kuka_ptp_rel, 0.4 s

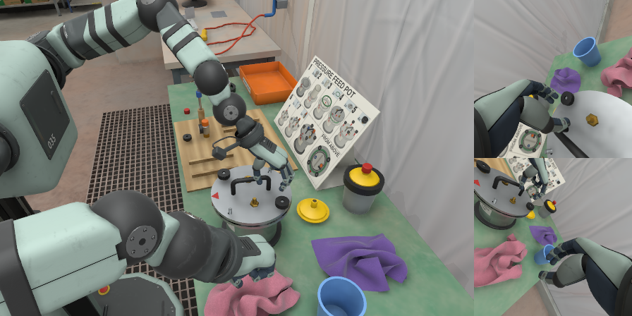R joints 151 70 27 118 42 -3 -71, 469 -313 259, 0 0 -100, 91 42 0, 22, tips 13 22 105, 20 56 105, 5 56 105, -8 34 56. L joints 111 1 57 83 41 8 -30, 566 -62 208, 0 0 -100, -90 43 0, 41, tips 12 -13 104, 20 -66 105, 5 -66 105, -8 -34 55. Torso joints 811. Camera 427 -577 719, 9 77 -63, 99 -14 -3

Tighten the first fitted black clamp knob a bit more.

R: PTP_REL {A1 0.03, A2 -0.01, A3 0.01, A4 -0.03, A5 0.03, A6 -0.06, A7 0.00}
R: GRIP(22.2)
L: PTP_REL {A1 2.60, A2 0.23, A3 3.96, A4 7.69, A5 14.29, A6 5.34, A7 20.13}
L: GRIP(40.6)
